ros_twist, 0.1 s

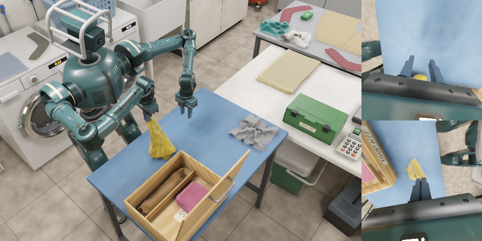R 331 35 1065, -11 1 -99, -99 7 11, 3. L 350 279 919, 1 -5 -100, 100 -1 1, 38. Base. Camera 1146 -596 2084, -48 50 -72, 75 66 -4

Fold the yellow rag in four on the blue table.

right_twist: {linear: {x: 0.018, y: -0.072, z: 0.135}, angular: {x: 0.01, y: 0.08, z: 0.08}}
right_gripper: {position: 0.006}
left_twist: {linear: {x: 0.000, y: 0.000, z: 0.000}, angular: {x: 0.00, y: 0.00, z: 0.00}}
left_gripper: {position: 0.038}
cmd_vel: {linear: {x: 0.000, y: 0.000}, angular: {z: 0.00}}
